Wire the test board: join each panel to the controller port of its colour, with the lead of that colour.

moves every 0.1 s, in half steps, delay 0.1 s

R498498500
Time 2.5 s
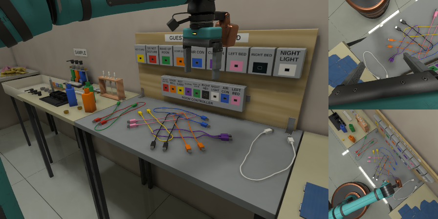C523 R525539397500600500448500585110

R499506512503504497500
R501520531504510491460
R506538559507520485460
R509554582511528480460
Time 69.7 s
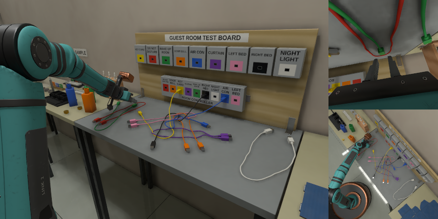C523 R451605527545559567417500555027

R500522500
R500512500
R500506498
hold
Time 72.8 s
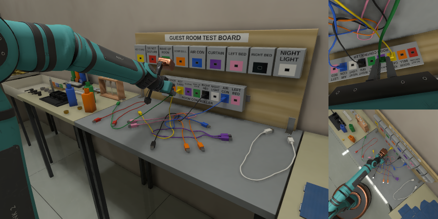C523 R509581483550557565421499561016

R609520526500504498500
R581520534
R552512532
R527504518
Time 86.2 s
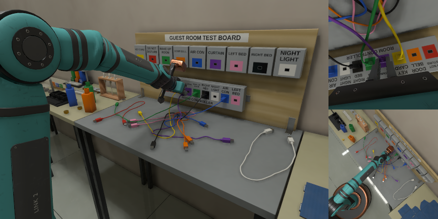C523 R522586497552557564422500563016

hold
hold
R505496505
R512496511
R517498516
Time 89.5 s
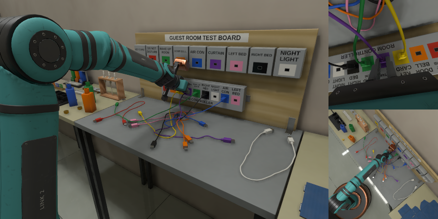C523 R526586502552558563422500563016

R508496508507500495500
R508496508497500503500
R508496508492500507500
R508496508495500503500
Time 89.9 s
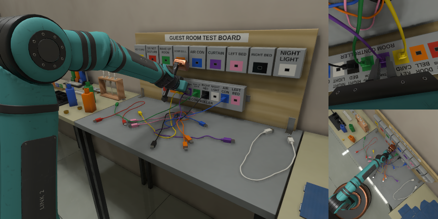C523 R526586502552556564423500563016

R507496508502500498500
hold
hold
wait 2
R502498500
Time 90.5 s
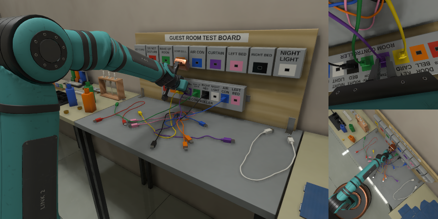C523 R527586502552557563423500563016

R500498498
R498498498
hold
R498498498500500500500
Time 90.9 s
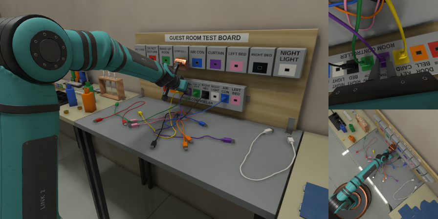C523 R527586502552557564423500563016

hold
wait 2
R498498498500500500511
hold
hold
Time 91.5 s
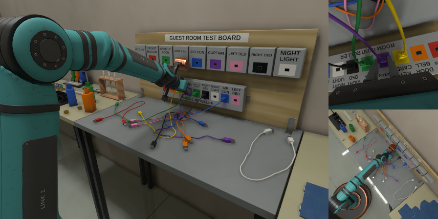C523 R526586502552557564423500563027

hold
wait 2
R491482486
R482468471500504500500
R472456451500512502500
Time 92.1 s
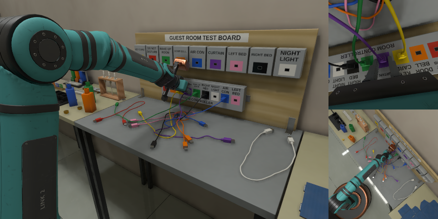C523 R526585501552557564423500563027

R467456435498524502500
R470464430497536503500
R475468427497544503500
R480472424497548503500
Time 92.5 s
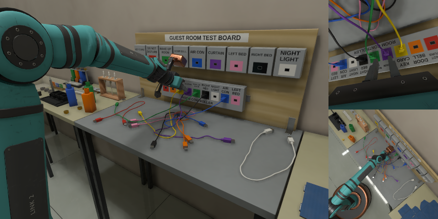C523 R520579490561558554434500575027

R485474421497548503511
R487482417497548503500
R490488416497550503500
R495498413497550503500
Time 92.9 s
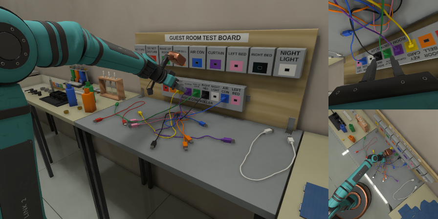C523 R519576479571560538453499588038

R499504414497550503500
R502512415497550503500
R506516415497550505500
R511524421499550506500
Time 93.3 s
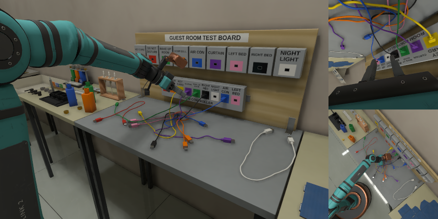C523 R519577464577562514483500599038

R518530426499550506500
R527540441499550504500
R536546457499548504500
R542550478499548506500
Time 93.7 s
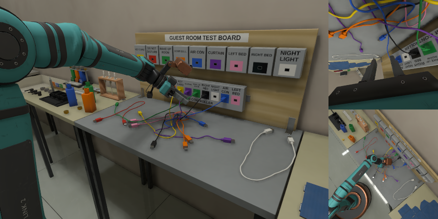C523 R522582455577564495507499600038

R544550495499550506500
R544548512501550506500
R542546522501548504500
R537540527501546504500
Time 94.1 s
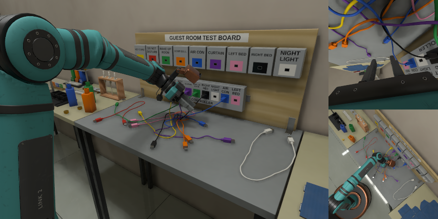C523 R530591455569567473537500593038

R533534528502542502500
R524524522502532502500
R517514516500522502500
hold
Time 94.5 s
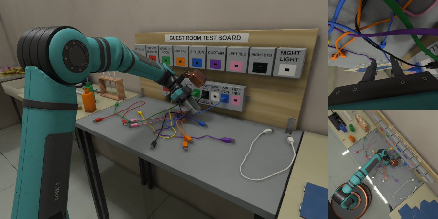C523 R534596459562568461554500584038

R505502503500506500500
hold
R500498498
hold
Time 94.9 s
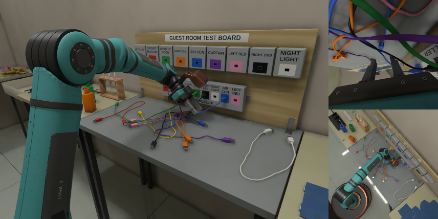C523 R535597460560568458557500582038

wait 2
R501496486500490500476
R504494474500480500500
R507496461500470500500
R508502457500468498500
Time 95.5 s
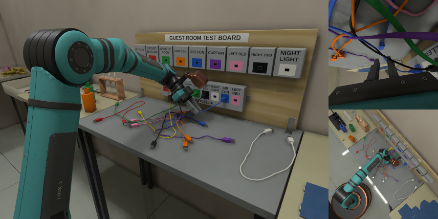C523 R535597459562568461553500585014

R510520465500476498500
R513534476500486500525
R516540493
R518536504
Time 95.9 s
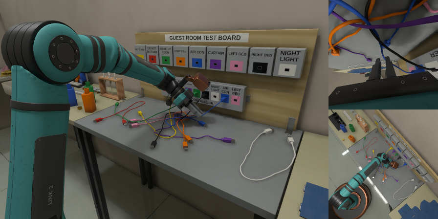C523 R537599453567568470541500591014

R516526512
R513516515
R509508514
R506502511
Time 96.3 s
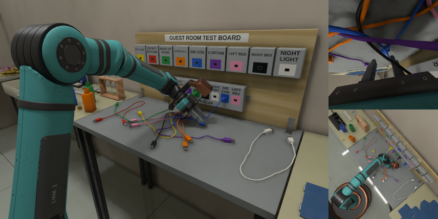C523 R539605455567568470540501592039

hold
R502496502
hold
hold
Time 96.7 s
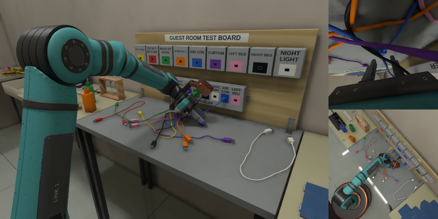C523 R540605456567568470540501592039

R500498498
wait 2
R496480499
R492462498500500498476
R488448491
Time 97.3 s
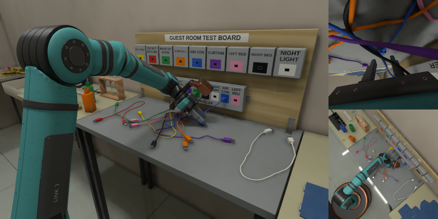C523 R540604457567568470540500592037

R483448484
R485470474
R488498471
R493526476
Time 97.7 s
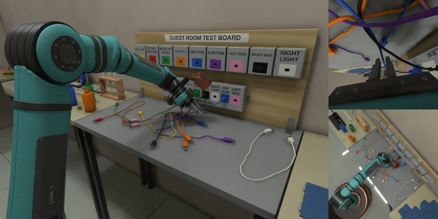C523 R538598454568567471540500592015

R500542484
R502540492
R501534494
R502518500
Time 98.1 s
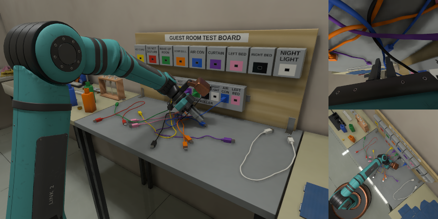C523 R538604452568567470540500592015

R503508505502500500524
R508500512
R509498516
R511496517
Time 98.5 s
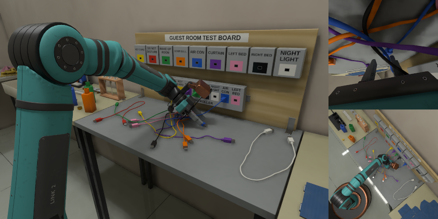C523 R539606454568568471540500592039

R509498516
R508496512
R505496507
R503496503500500500500
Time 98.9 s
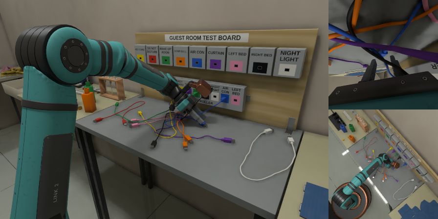C523 R540606456568568471540500592039

hold
hold
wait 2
R494478501
R489458502
